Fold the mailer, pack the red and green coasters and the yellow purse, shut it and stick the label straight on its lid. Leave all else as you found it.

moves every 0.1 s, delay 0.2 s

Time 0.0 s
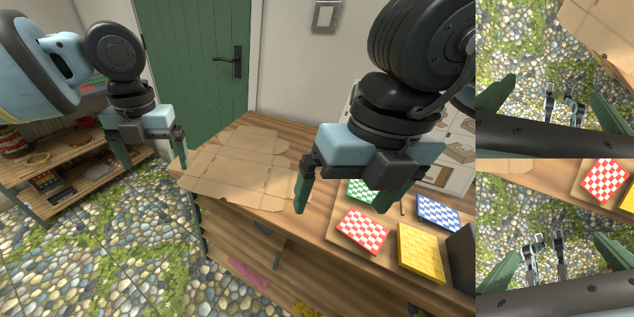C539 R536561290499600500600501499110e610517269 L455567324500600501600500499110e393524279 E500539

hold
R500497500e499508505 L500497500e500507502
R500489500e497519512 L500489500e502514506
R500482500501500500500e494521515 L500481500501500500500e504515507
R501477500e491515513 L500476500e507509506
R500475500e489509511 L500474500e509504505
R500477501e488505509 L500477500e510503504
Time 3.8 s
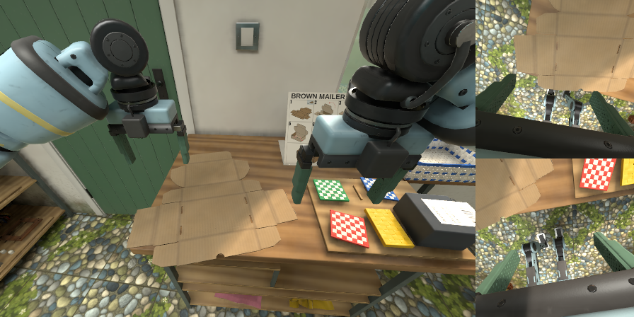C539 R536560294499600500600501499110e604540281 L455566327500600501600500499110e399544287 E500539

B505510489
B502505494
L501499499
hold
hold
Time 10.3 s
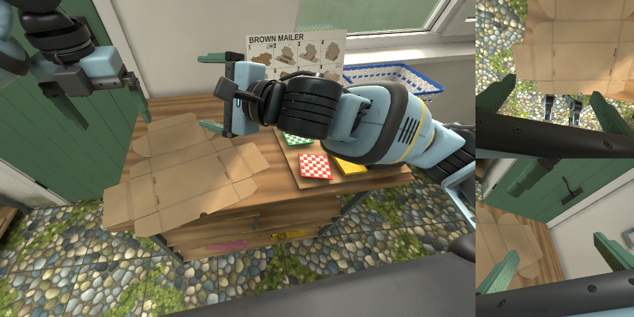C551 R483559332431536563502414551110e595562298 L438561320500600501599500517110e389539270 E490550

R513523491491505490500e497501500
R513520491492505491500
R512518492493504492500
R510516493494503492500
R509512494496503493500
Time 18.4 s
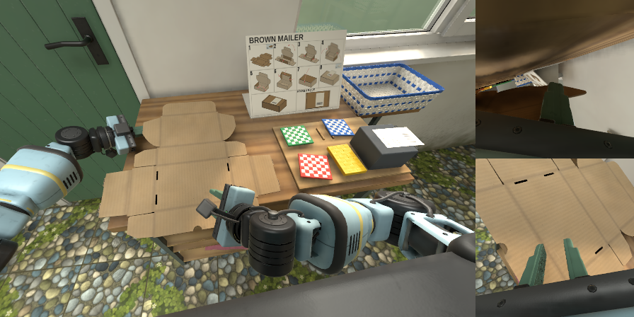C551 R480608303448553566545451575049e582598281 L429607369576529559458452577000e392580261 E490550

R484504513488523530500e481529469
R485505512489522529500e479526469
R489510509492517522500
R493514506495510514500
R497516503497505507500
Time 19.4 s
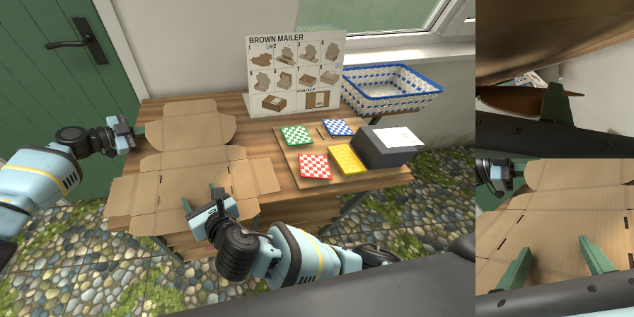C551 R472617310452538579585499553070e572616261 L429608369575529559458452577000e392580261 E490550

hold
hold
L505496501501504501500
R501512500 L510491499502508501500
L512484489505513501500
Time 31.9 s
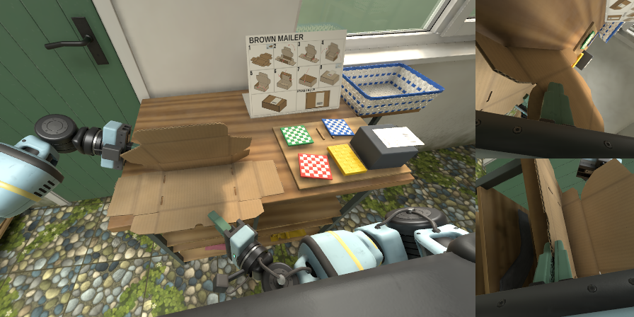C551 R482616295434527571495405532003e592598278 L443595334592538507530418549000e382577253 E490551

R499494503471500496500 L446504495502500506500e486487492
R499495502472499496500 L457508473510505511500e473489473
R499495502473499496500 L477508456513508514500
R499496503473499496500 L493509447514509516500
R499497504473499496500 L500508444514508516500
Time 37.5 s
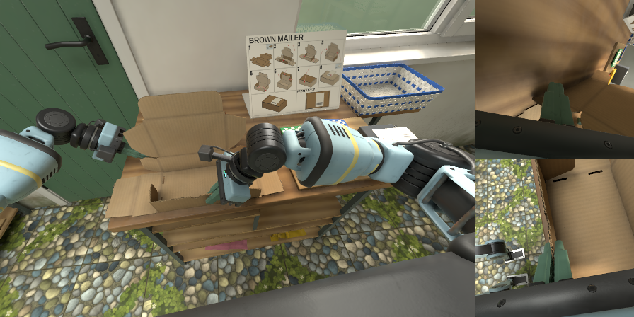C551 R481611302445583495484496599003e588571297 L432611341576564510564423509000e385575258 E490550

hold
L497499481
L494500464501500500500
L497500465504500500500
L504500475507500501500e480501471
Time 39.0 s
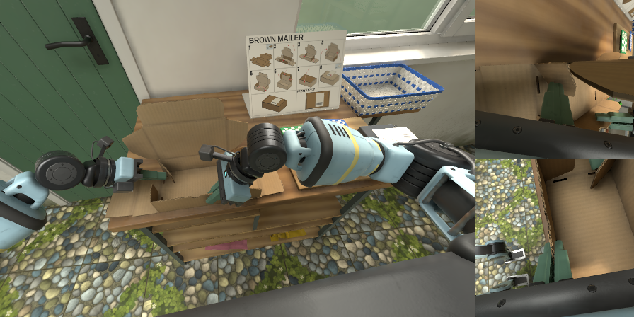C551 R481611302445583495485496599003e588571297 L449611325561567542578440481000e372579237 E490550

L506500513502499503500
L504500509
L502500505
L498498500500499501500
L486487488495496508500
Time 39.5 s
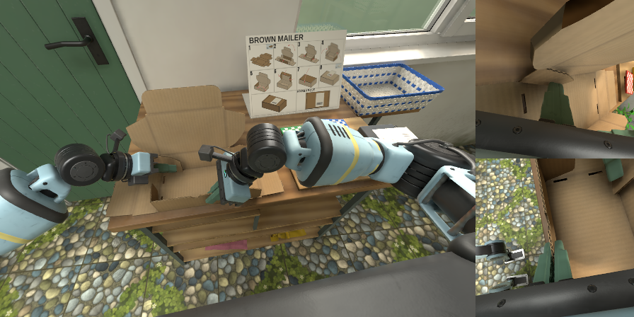C551 R481611302445583495485496599003e588571297 L452611329559568544580443481000e375580242 E490550

L474476479491493515500
L473472488488491519500
L479477500488491519500e504473526
L489494497492494512500
L498512486
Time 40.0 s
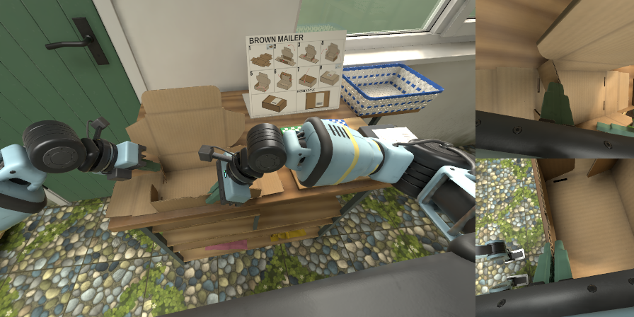C551 R481611302445583494484496599003e588571297 L441600325531587538594466500000e373568247 E490550

L502517481
L502512484
L502508490
L499502495501501499500
L491485503505504492500
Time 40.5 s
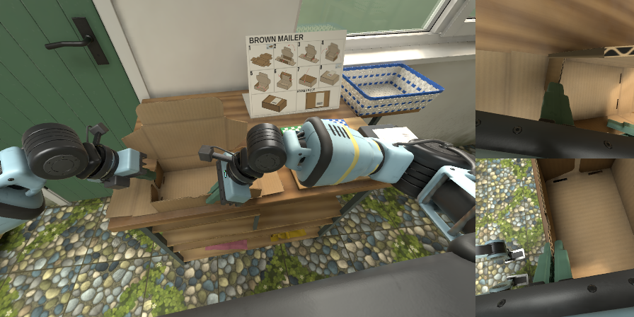C551 R481611302445583494484496599003e588571297 L441605317530588537594467502000e371569244 E490550

L483465513510507486500
L482459522508505490500
L486466525503502496500
L488479519
L485492508
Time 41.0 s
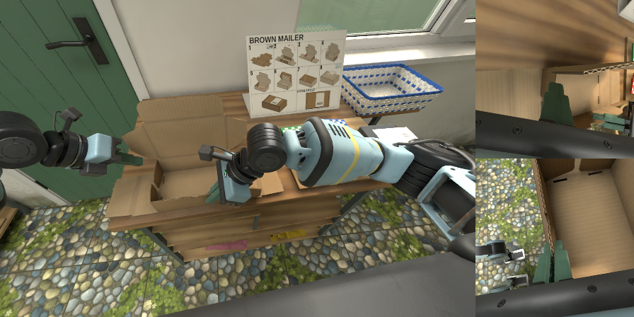C551 R481611302444583495484496599003e588571297 L434589326545579543589455491000e367565240 E490550

L478502497
L472510490497500498500
L468520483489501493500e490497479
L465528478482502488500
L464532475479502485500
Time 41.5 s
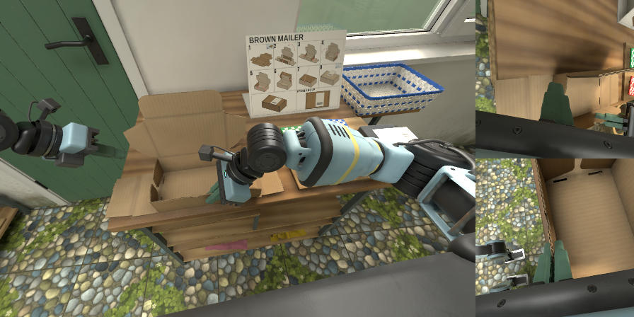C551 R481611302444583495484496599003e588571297 L419595322551580533585448495000e364564234 E490550

L466532476479502486500
L472530482485502490500
L479528489491501494500
L489518495
hold
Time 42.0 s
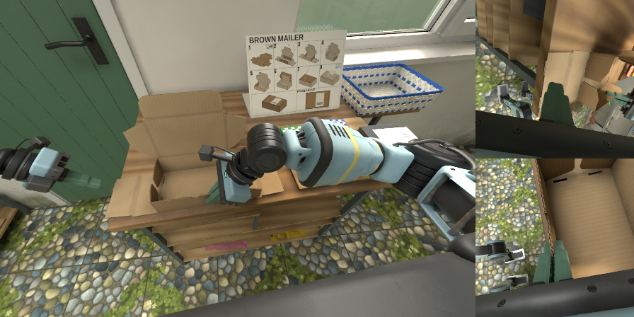C551 R481611302444583495484496599003e588571297 L404611312566574510573433510000e363568229 E490550

L500500500
hold
R500499500499500501500 L500500500499500500500
R502492500499500505500
R504485501498500510500
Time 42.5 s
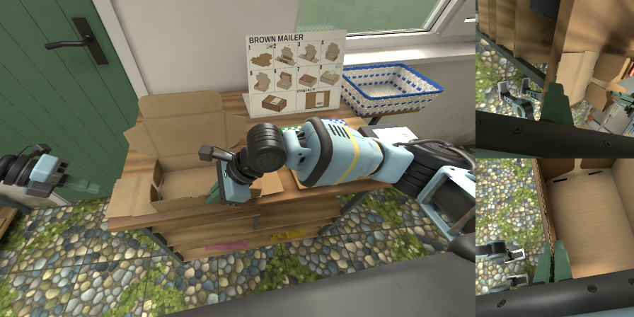C551 R481610302443582494484496599003e588571297 L404611312566574509574433511000e364568230 E490550

R505483501498500512500 L501501499
R505485501498500511500 L503501499
R503491500499500507500 L513500501
L523500503
L525500503
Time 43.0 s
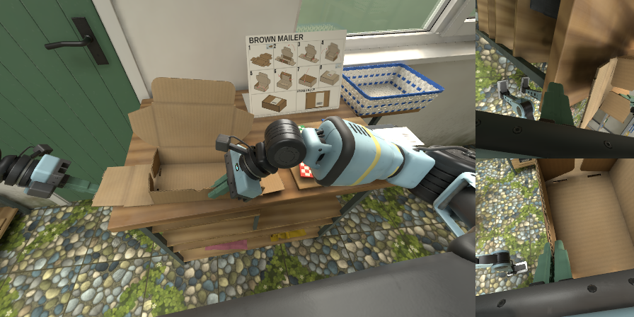C551 R483603302431572493485495599003e596573293 L408612312566574509574433511000e364569230 E490550

L520497503
R499501500499500500500 L509486501
R499502500499500499500 L502477500e496489500
R498506500500500497500 L501479500
R497510499500500494500 L503486501
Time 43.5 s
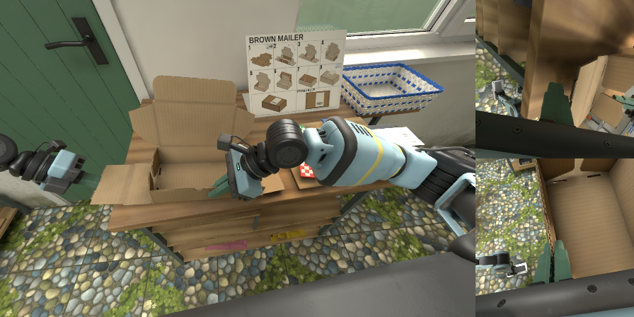C551 R483604302432573493485496599003e596572294 L415605313566574510574433511000e364567232 E490551

R496511499500500493500 L507490502
R496512499501500492500 L511491502
R497512499501500492500 L515493502
R497510500500500494500 L516495502
R499506500500500496500 L511497502
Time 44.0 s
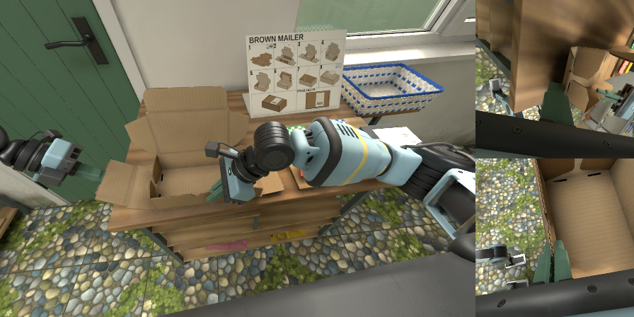C551 R481610302443582494484496599003e590572297 L420600314566575509574433511000e365566234 E490550

hold
hold
hold
R499500500 L508498503504500500540
R499500500499500500500 L517495506508500501540
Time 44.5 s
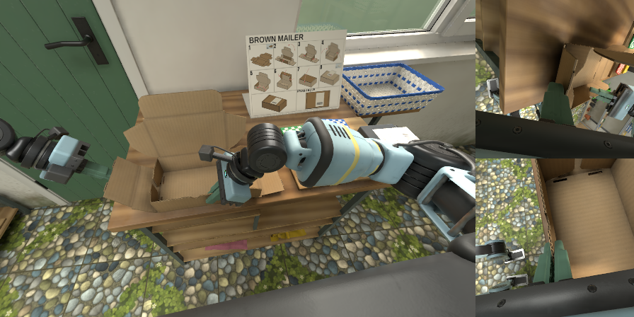C551 R481611302444583495484496599003e588572297 L422600314566574509574433511000e365566235 E490550

L527493508511500502540
R500500500498500500500 L532493510512500502532
L530496510512500504500
R500501500 L524500508511499506500
L519503507511498508500
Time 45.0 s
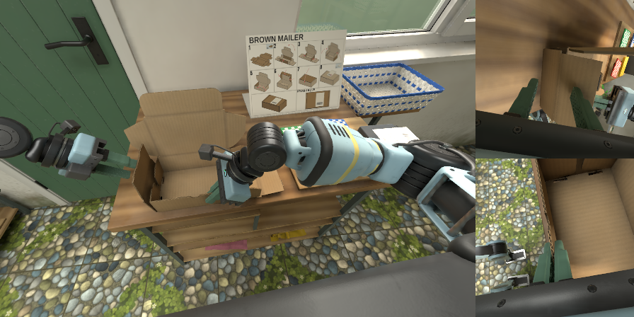C551 R481610302444583494484497599003e588572297 L437597319562574526577437497052e367568237 E490550

L517506506510498509500
L514509506510497510500e503500506
L512511505510496512500
L508513504508494514500
L505515502507493515500
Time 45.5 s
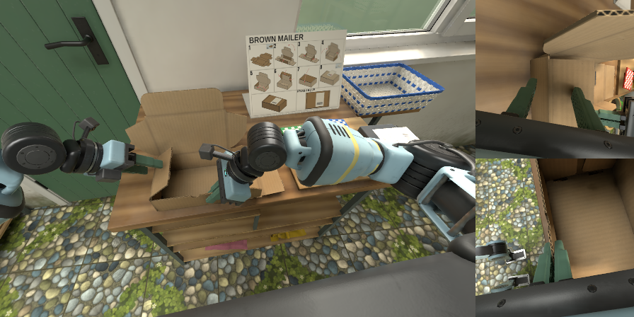C551 R481611302445583494485497599003e588572297 L444600322547578542587452491052e369569240 E490550

L502515502507492516500
L500516501506491516500
L499517500506489517500
L499517499507488518500
L500516499507488518500
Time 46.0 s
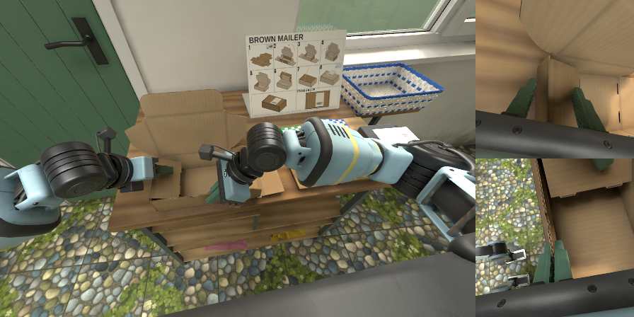C551 R481611302444583494485497599003e588572297 L445607322516580558598480501053e374573246 E490550

L500515499506489516500
L499510500504493510500
L498504500
hold
hold
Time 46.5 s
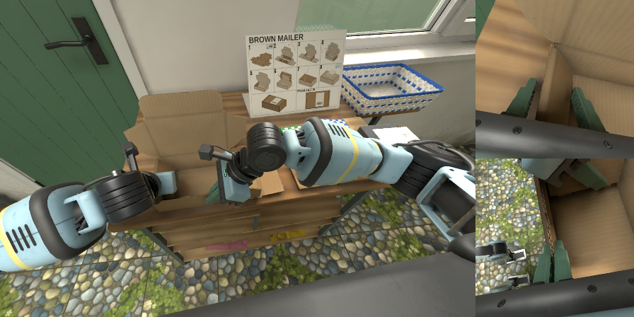C551 R481611302444583494485497599003e588572297 L446612322490574567599500514053e382579252 E490550

L497501500499500500460
L495501500500500500460
L494499499500500500460
L494498499500500500463
R501501500500500499500 L497497499
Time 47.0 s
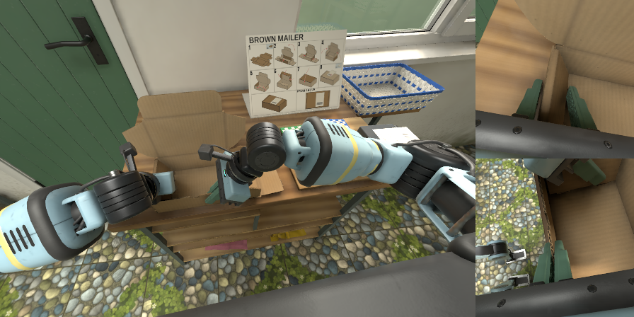C551 R481610302444582493484497599003e588572297 L444612322491574566599499514024e381579251 E490550

L497498499
L498498500
hold
hold
L502498500500501500500
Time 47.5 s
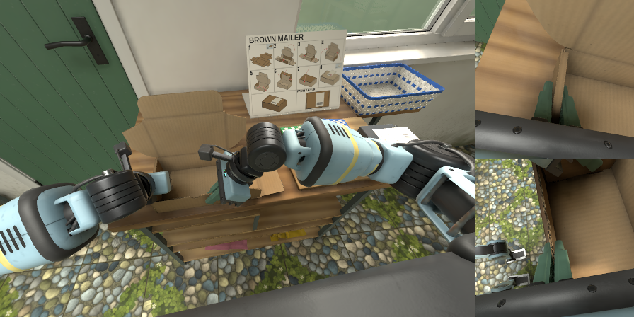C551 R481611302445583494484497599003e588572297 L443611322490574566599500515009e380578250 E490550

hold
R499501500 L501499499
L501500499500501499505
L501505499
L501511499e499502497
L501515499e499503497
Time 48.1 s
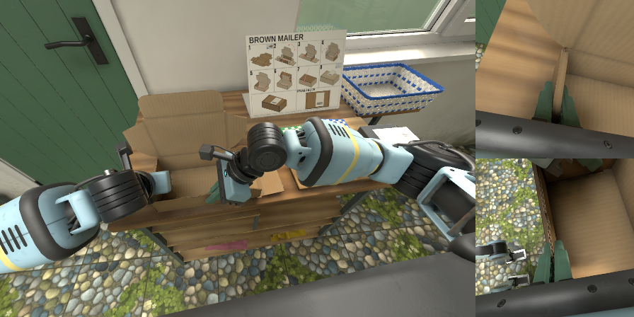C551 R481611302445583494484497599003e588572297 L443611322489574566599501515009e380579250 E490550

L501520499
L501523499
L500523500
L500522500
L500520500
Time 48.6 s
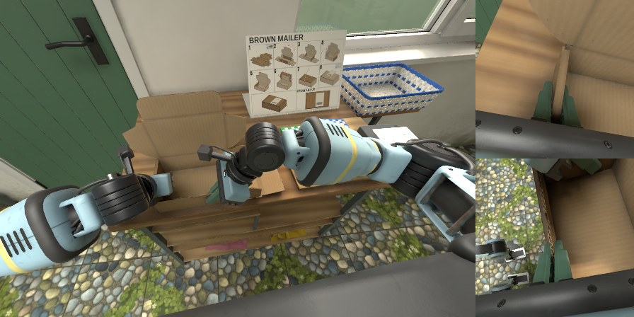C551 R481611302446584494485497599003e587572298 L443614322490574566599500515010e380579250 E490550

L500513500
L500506501
L500505501
hold
L500504500
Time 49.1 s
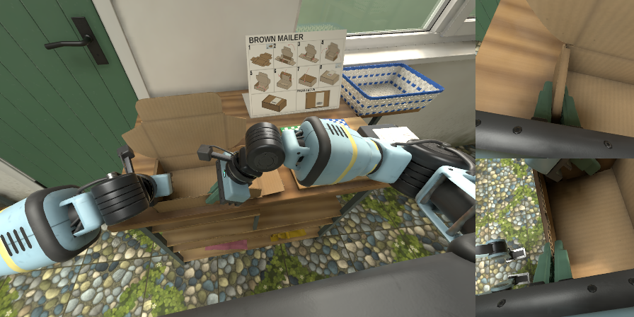C551 R481611302446584494485497599003e587572298 L443614321490575566599500515010e380579250 E490551

hold
R499499500499499502513
hold
R502499500 L500503500
R508491501500500500500
R514481501499501500500
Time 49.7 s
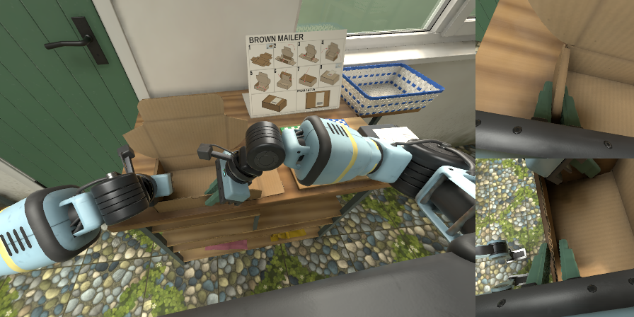C551 R481610302445583493484498599016e588572297 L443614322490575566599500514009e380579250 E490550

R517478500495506500500
R519482499490512500500e519489496
R518488496484518500500
R516494494479524500500
R516498494477526500500
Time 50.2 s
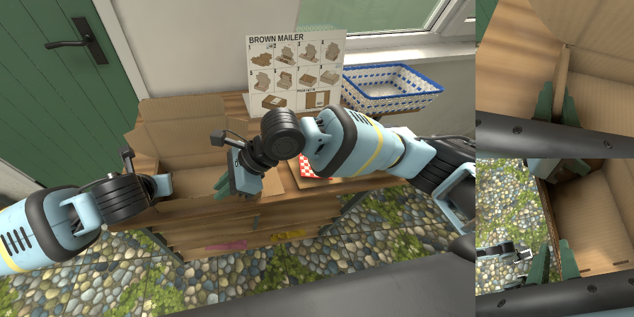C551 R489601302444582492497508600016e597567295 L443614322491575566599500514009e380579250 E490550

R517500495476526500500
R518502497477526500500
R519505498477526500500
R521508500477526500500
R522510501477527500500
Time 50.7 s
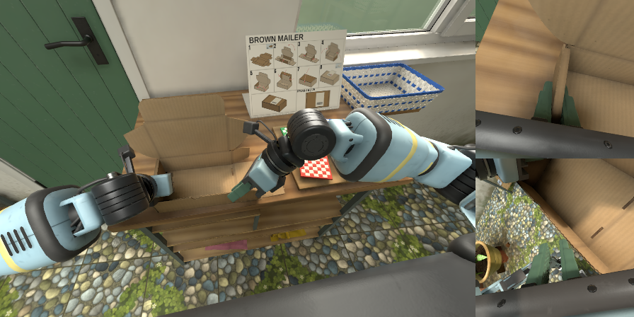C551 R499601299437577487547550573016e608569288 L443614322491575566599500514009e380579250 E490550

R522510501477526500500e525498480
R520513502478525500500e522497481
R513519505483521500500
R505522507488515500500
R501516505493507500500
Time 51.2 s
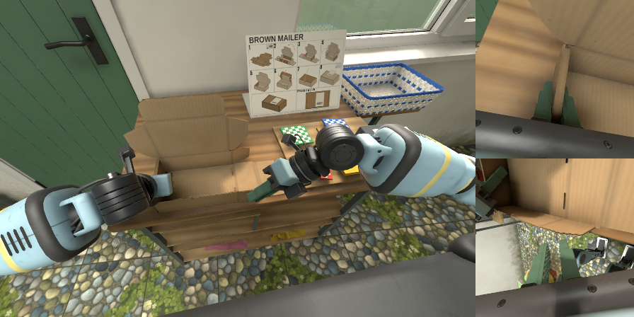C551 R510608300431572490569569519016e620570277 L443614322491575566599500514009e380579250 E490550

R500506502498502500500
hold
hold
R501501497500501500484
R502502496500502500500
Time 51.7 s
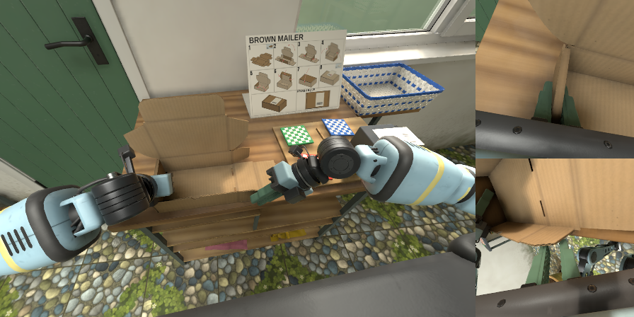C551 R510612301430571490570570510016e620572276 L443614322491575566599500514009e380579250 E490550

R501502506
R499501519
R496500524499500500500
R493499522498500500500
R488499521
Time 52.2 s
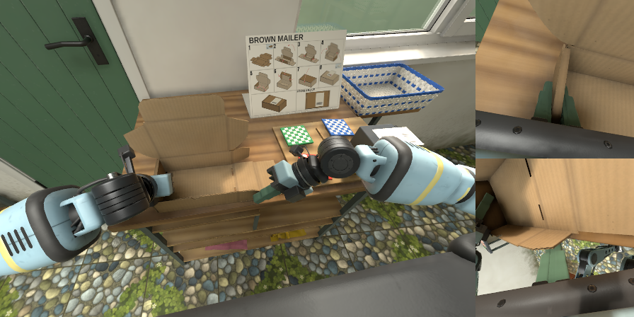C551 R510613306430571491571570508000e618572278 L443614322490575565599500515009e380579250 E490550

R483500519499501500500
R479500513499501500500
R476500508498500500500
R477500502e480502513
R479500497499500500500e484500511
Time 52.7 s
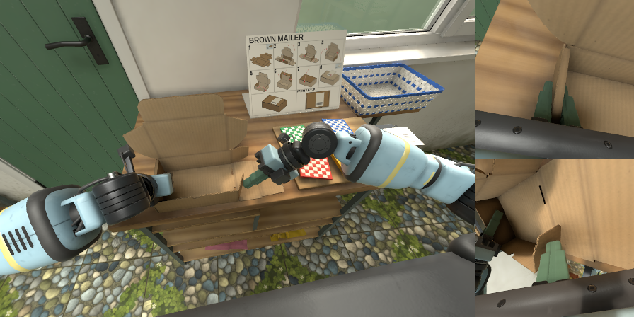C551 R501613314430571488571571506000e607575285 L443614322490575565599500515009e380579250 E490550

R480500493499500500500
R482501489498500500500 L499503500501500500500
R486500487
R491500487
R495501491
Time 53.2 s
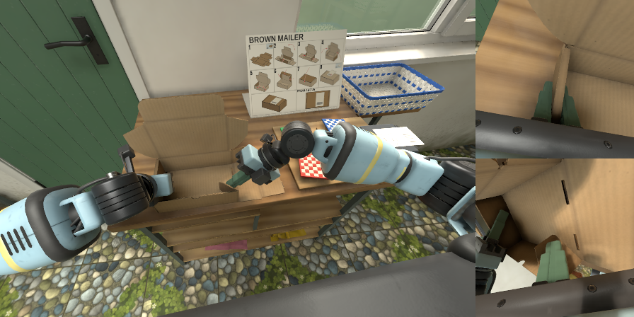C551 R491613311430571487571571504000e601576289 L443614322491575566599500514009e380579250 E490550

R497497494499500500500 L499503500
R499477498
R503459504
R516469516
R530488528
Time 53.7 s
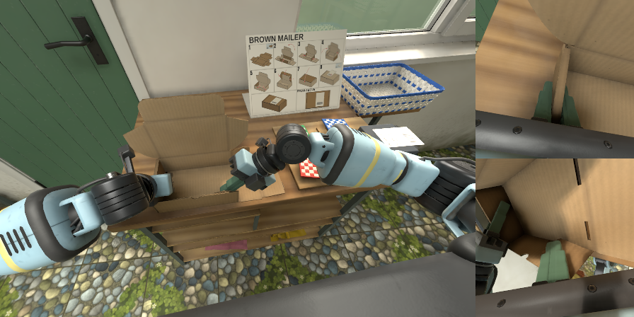C551 R489606308430570486571571504000e600573291 L443614322491575566599500514009e380579250 E490551

R538502535500500500500
R540508537501500500500e517494491
R537514538502500502500
R532518540503501505500
R524521540504501506500
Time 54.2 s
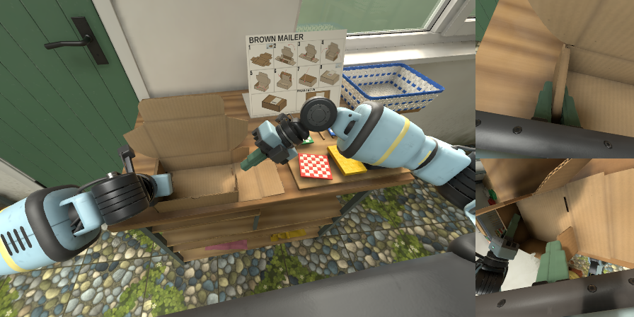C551 R507603324430570487571571504000e609570287 L443614322490575566599500514009e380579250 E490551

R514519541504500506500
R501514540503500503500
R489508536
R480504524
R475502511e478498512
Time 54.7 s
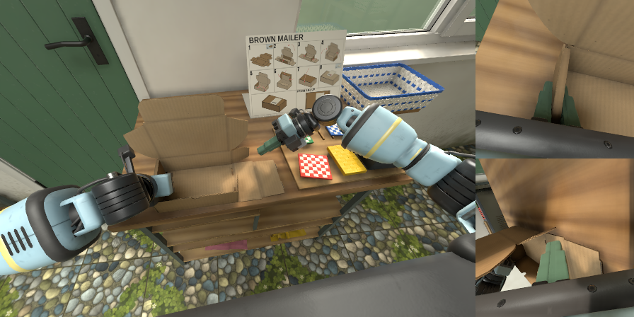C551 R514612347424564490564577508000e600575290 L443614322490575565599500514009e380579250 E490550

R472501501e483498509
R473500497
R483500496
hold
R500500500
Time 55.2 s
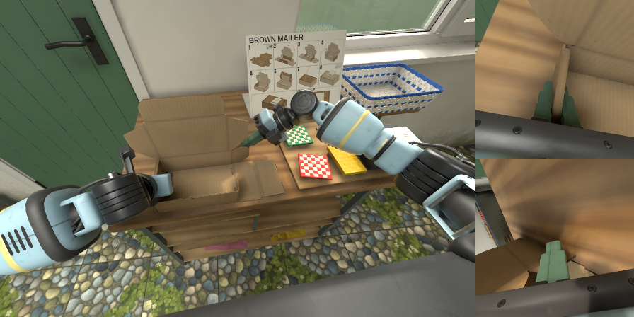C551 R502613349424565490564576508000e592575294 L443614322491575566599500514009e380579250 E490550

hold
R501500497
R509500482
R517501468
R514501468503500501500
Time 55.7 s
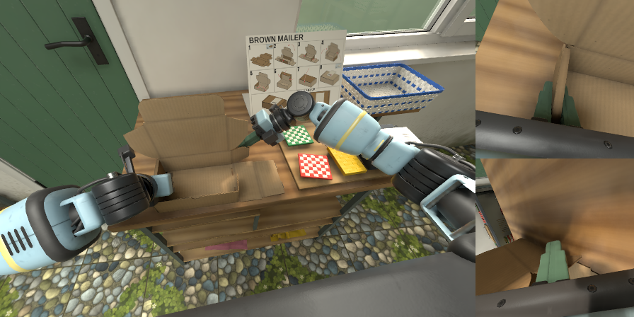C551 R502613347424565491564576508000e595576292 L443614322491575565599500514009e380579250 E490550

R504500475507500501500
R495500478510500501500
R490501478511500501500
R485501481512500500500e506499496
R480500484513500498500e500498502
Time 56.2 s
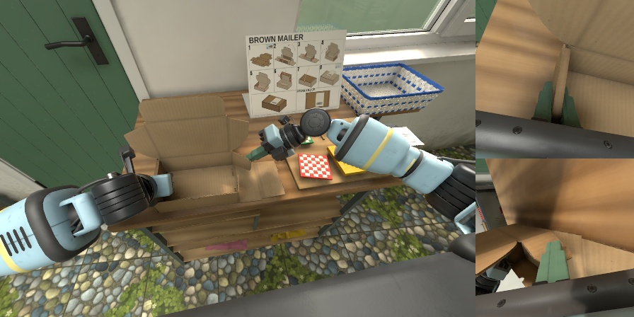C551 R505613332424565499563575517000e607577284 L443614322491575566599500513009e380579250 E490550

R478500489514500497500e494500505
R479500494514501496500
R479500500513502496500
R479500505511503496500
R482500509509503496500
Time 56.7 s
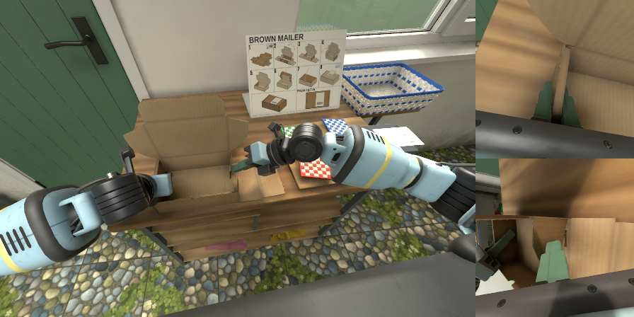C551 R494613327427566517567565535000e604578286 L443614322491575566599500514009e380579250 E490551

R485500511506502496500
R490500510503501498500
R493500508
hold
R502498500
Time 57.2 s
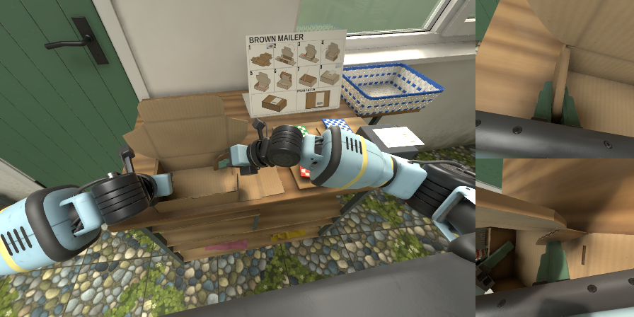C551 R487613331432568528572557539000e596579290 L443614321490575565599500515009e380579250 E490550

R515486492
R530474485499500499500
R540475486494500499500
R544485491489500499500e536475487
R544494498485499499500
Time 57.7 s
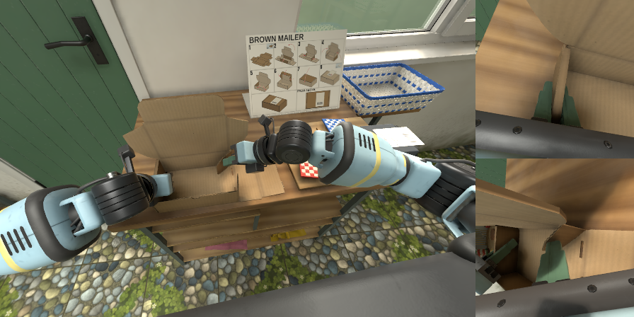C551 R495605328432569527573557539000e606574287 L443614322490575566599500514009e380579250 E490551

R542501501483499499500
R542503503481500499500
R541503503482500499500
R541507504484499499500
R540513504486499499500
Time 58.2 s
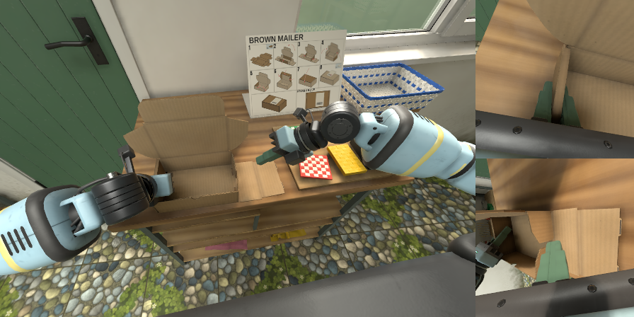C551 R518604327433574505574565520000e619566280 L443614322491575565599500514009e380579250 E490550

R534520504491500499500
R526524504
R514517502
R505506501
hold
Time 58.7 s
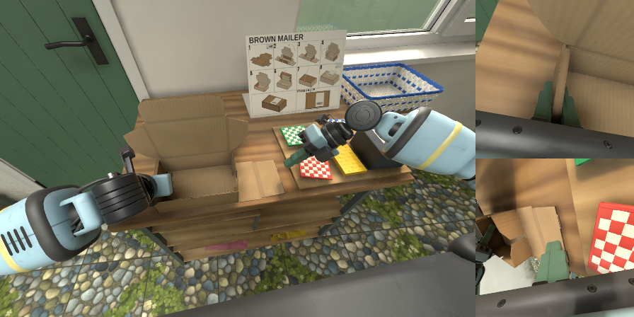C551 R536613328434575492574567509000e623567275 L443614322491575565599500514009e380579250 E490550

hold
L498503500502500493490
L498502500503500487500
R499500501 L497502500503499486500
R497500501 L498502500503500487500
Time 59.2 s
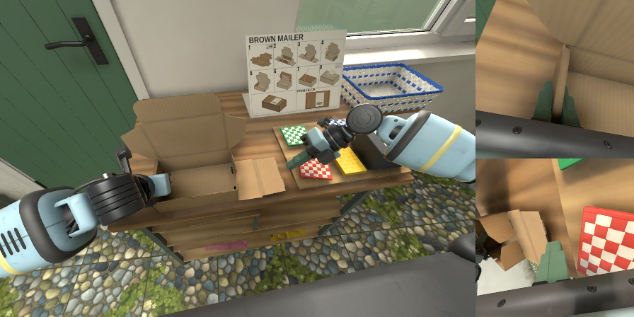C551 R537613328434575492574566509000e624567275 L443614322498575566598490514009e377579246 E490550

R486500498 L498502500502500492500
R475500496e490502510
R474499496
R480497498
R490487498 L499502500501500501500
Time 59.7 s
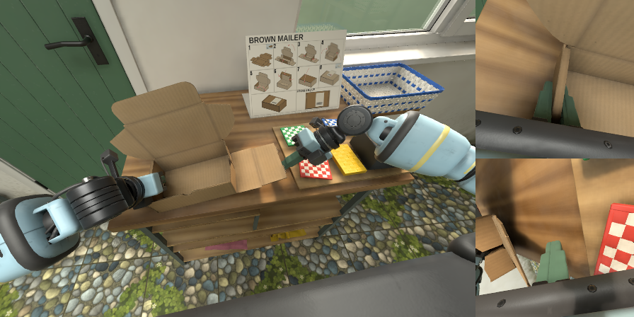C551 R528613327434575492574566509000e620568278 L442614321507573568596478514009e375579242 E490550

R498478499 L500503500501500502500
R499479500500499501500 L500503500500500505500e503498506
R497486500 L500503500500500508500
R493490499 L501503500500500510500
R489491498 L501503501499500511500
